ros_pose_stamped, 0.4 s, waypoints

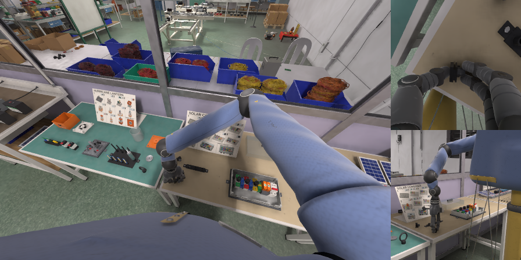R 392 222 26, 0 0 -100, 55 -84 0, 20, tips 0 -22 176, 15 21 178, -15 20 178. Base. Camera 132 18 906, 62 16 -77, 24 -97 0
pose: {position: {x: 0.3920, y: 0.2220, z: 0.0255}, orientation: {x: 0.958, y: 0.286, z: 0.000, w: 0.002}}
gripper: {position: 0.0199}
thumb: {thumb_x: 0.0000, thumb_y: -0.0216, thumb_z: 0.1758}
index: {index_x: 0.0152, index_y: 0.0213, index_z: 0.1776}
middle: {middle_x: -0.0152, middle_y: 0.0204, middle_z: 0.1779}
base: {forward: 0.0000, left: 0.0000, turn_left: 0.000}

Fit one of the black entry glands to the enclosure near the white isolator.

pose: {position: {x: 0.3918, y: 0.2222, z: 0.0292}, orientation: {x: 0.958, y: 0.286, z: 0.000, w: 0.001}}
gripper: {position: 0.0052}
thumb: {thumb_x: 0.0000, thumb_y: -0.0117, thumb_z: 0.1728}
index: {index_x: 0.0152, index_y: 0.0134, index_z: 0.1756}
middle: {middle_x: -0.0152, middle_y: 0.0114, middle_z: 0.1753}
base: {forward: 0.0000, left: 0.0000, turn_left: -0.001}
